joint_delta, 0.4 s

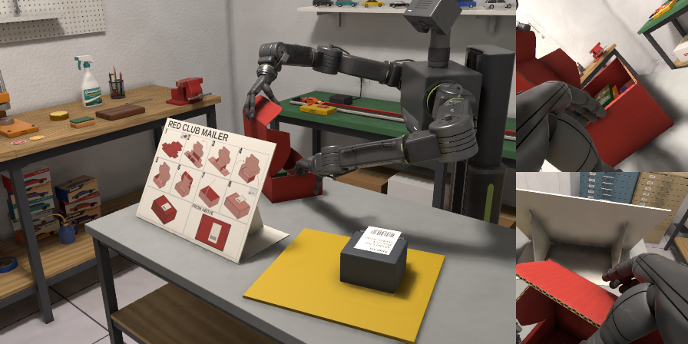R joints 104 8 -87 59 108 -61 35, 598 106 254, -30 40 -87, 89 44 -10, 81, tips 12 -11 103, 18 89 104, 4 90 105, -10 90 102, -23 87 86. L joints 98 76 -114 106 153 -36 -81, 477 229 73, 16 -40 -90, -33 84 -43, 68, tips 13 2 104, 18 -76 106, 4 -81 106, -10 -81 102, -23 -81 90. Torso joints 656. Base. Camera 613 1641 645, 1 -93 -36, -100 0 -4

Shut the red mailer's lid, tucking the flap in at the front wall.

R500500500499500500499500t500500501i500500500m500501500l500501499 L498486495499484511517498t500500500i500496499m500507501r500500500l500499499 B500500500
